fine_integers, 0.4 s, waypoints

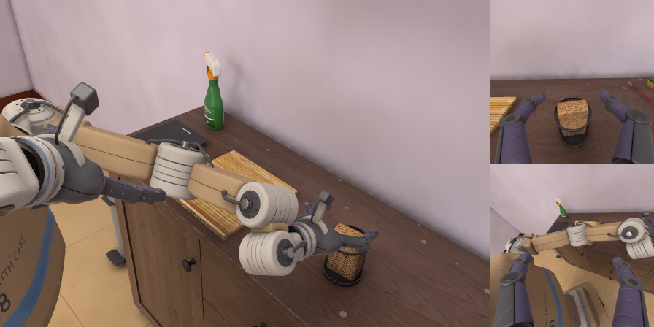R 278 9 411, 9 84 -53, 88 -32 -36, 126, tips 0 -74 146, 0 74 147. L 636 211 159, 65 70 -31, 73 -68 0, 87, tips 0 52 146, 0 -51 147. Camera 461 -429 729, -3 82 -57, 100 5 2
27822,926,41109,-19364,-10927,-7126,12610,0,-7437,14613,0,7361,14675,63624,21136,15940,-20349,-8877,-14843,8676,0,5201,14591,0,-5135,14692

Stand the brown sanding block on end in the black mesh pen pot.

27813,893,41109,-19372,-10936,-7134,12610,0,-7436,14613,0,7360,14675,61725,19004,19931,-20238,-8864,-14803,8989,0,5329,14584,0,-5336,14678
